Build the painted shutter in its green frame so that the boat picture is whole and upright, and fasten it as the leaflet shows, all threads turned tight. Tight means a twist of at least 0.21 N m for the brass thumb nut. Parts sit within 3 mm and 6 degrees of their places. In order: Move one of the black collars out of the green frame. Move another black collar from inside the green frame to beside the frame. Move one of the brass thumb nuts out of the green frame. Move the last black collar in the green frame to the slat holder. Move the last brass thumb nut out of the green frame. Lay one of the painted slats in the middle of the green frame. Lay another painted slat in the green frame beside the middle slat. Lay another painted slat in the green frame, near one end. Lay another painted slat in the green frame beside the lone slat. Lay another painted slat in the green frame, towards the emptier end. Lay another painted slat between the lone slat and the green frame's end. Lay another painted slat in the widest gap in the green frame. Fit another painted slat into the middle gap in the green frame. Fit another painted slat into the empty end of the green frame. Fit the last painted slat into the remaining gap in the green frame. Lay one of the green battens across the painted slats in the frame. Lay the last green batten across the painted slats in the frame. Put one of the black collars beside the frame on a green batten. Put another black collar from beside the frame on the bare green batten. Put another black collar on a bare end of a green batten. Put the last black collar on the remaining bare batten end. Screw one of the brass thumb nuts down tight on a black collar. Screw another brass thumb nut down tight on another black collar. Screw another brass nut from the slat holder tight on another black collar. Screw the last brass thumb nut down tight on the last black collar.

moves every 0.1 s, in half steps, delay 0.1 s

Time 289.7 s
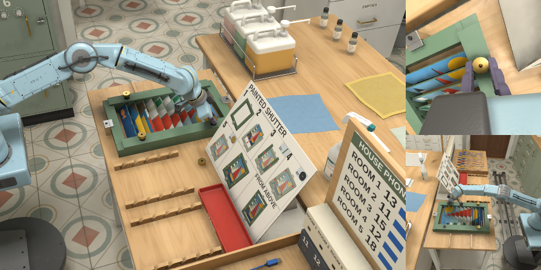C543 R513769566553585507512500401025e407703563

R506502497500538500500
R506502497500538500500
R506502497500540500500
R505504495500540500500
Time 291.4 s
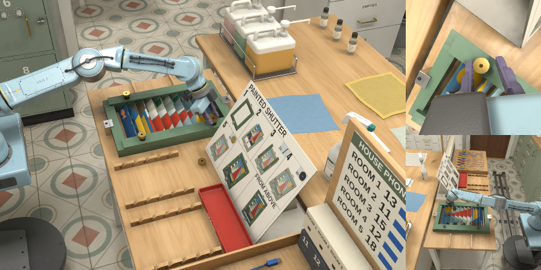C543 R515767566548585478458501409037e408718572

R501486494
R502502488
R501514492
R501516494
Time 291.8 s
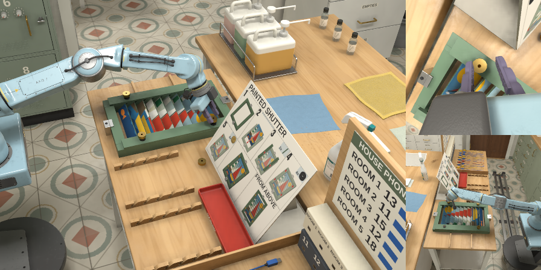C543 R515766564548584477458500409037e408718571

R508510485
R506510475
R499512470e498498500
R488512474
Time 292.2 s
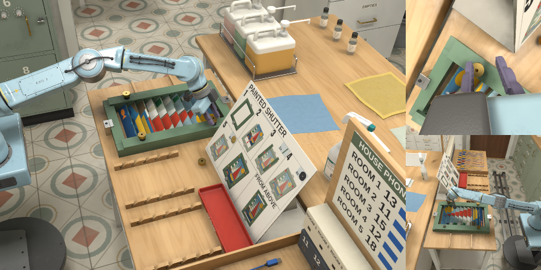C543 R515766561549584478458500409037e409717570

R481512481498500502500
R476512492
R479512506
R489512518
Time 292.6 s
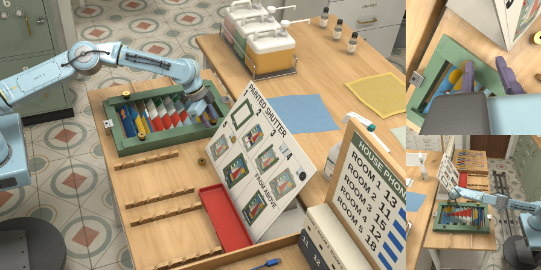C543 R511766560549584478458500409037e405712575

R502512524
R512512526
R523512518
R527512504
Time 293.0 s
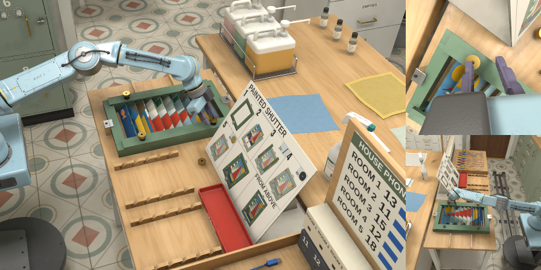C543 R512766564548584477458499409037e406714575

R520512487
R511512478
R499512472
R489512471
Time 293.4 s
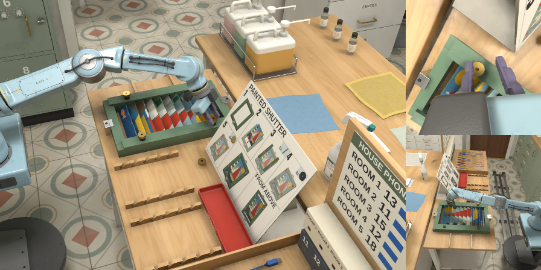C543 R515766562549584478459500409037e409717570

R480512479
R478512491
R481512505
R488512516
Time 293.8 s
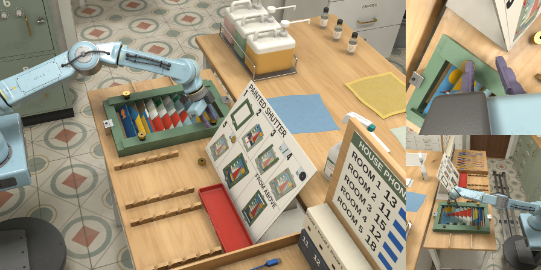C543 R512766560549584477458500409037e406713573

R500512524
R512512526
R523512518
R525512504
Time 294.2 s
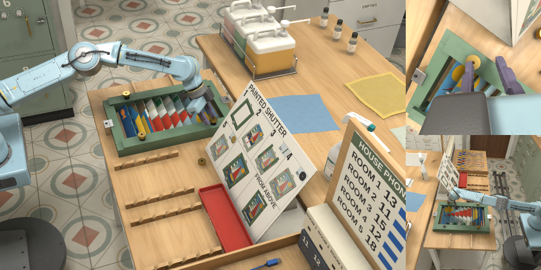C543 R513766564548584477458499409037e407716573

R520512489
R513512478
R501512469
R489512471
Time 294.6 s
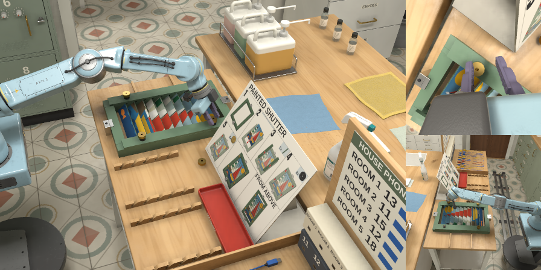C543 R515766562549584478459500409037e409718570

R481512481
R477512494
R479512506
R489512518
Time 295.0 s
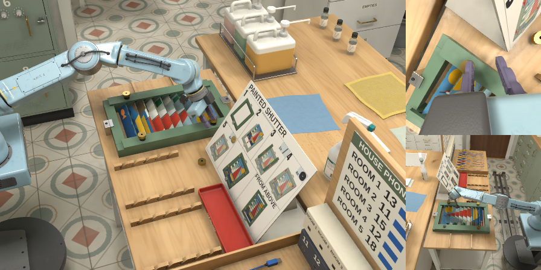C543 R511766560549584477458500409037e405712574

R500512526
R512512526
R523512518
R527512502
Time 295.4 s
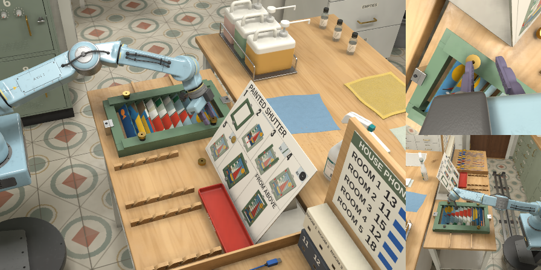C543 R513766564548584477458499409037e407716573

R522512488
R513512478
R499512472
R487512472
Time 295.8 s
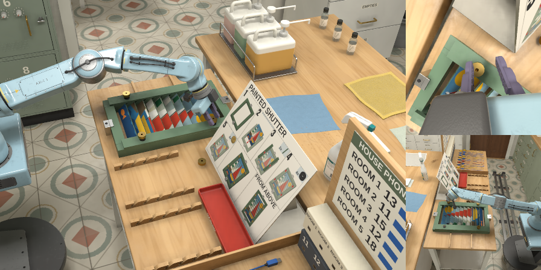C543 R515766561549584478459500409037e409717570

R480512479
R479512493
R479512506e484492527
R487512518
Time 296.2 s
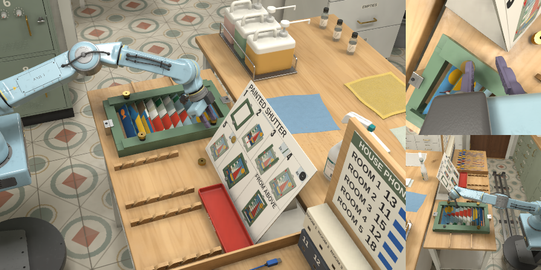C543 R511766560549584477458500409037e405712574

R500512526
R514512526
R525512518
R525512502
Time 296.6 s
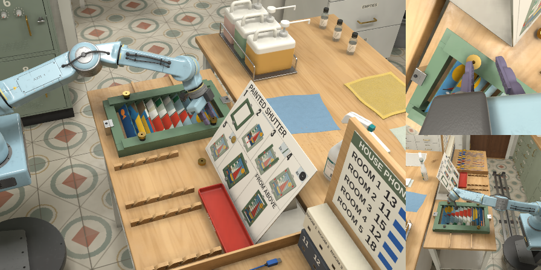C543 R513767564548584477458499409037e407717574

R520512487
R511512478
R501512469
R489512471
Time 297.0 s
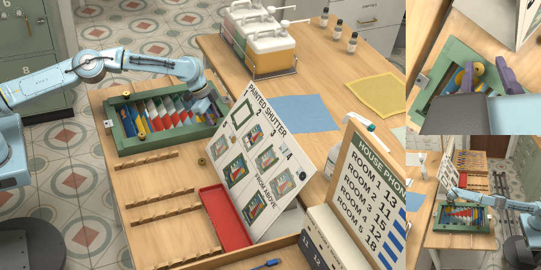C543 R515767561549584478459500409037e409718570

R480512479
R478512491
R481512505
R488512516
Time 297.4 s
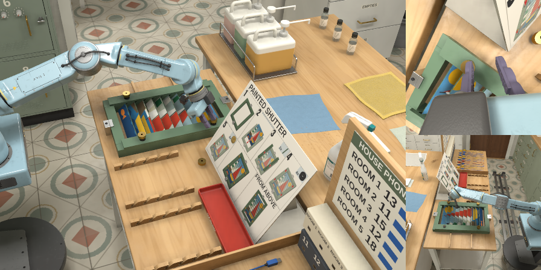C543 R512767560549584478458500409037e406713573

R500512524
R512512526
R523512518
R525512502
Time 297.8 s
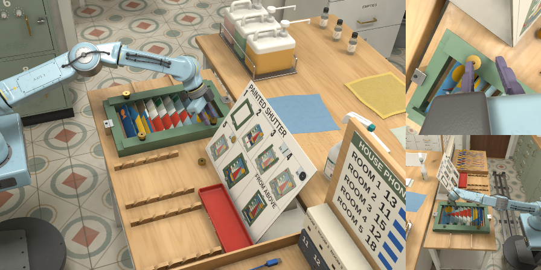C543 R513767564548584477458499409037e407716573

R520512489
R513512478
R499512472
R489512471
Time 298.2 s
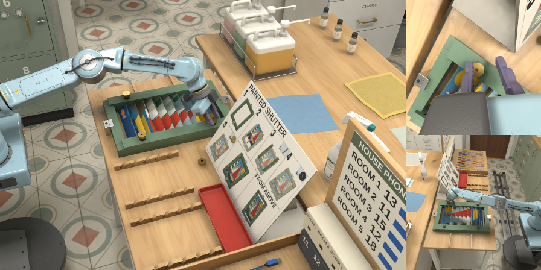C543 R515767561549584478459500409037e409717570

R480512479
R478512491
R481512505
R489512518
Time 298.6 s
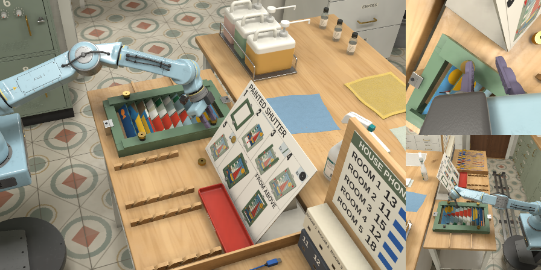C543 R512767559549584478458500409037e406713573

R498512527
R512512526
R523512518
R523512506
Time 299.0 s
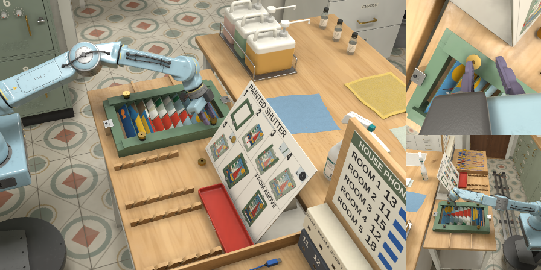C543 R513767564548584477458499409037e407716573

hold
hold
hold
R509512492500492500500
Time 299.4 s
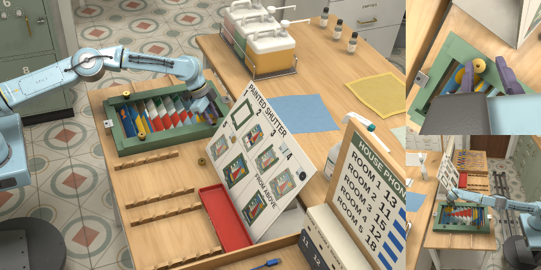C543 R514767564548584477458499409037e408718572

R514510484500486500500
R508510474500484502500
R497512472500482502500
R488510474500482500500
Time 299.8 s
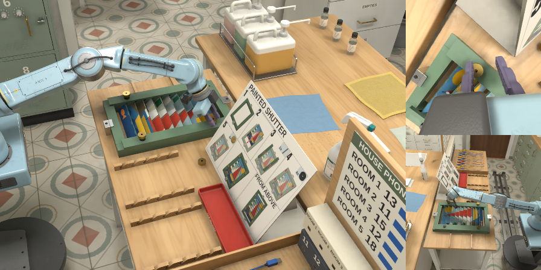C543 R515767561551585484470500405037e408714569

R481512483500482500500
R479512495498482502500
R481512509498484502500
R489512520498484502500
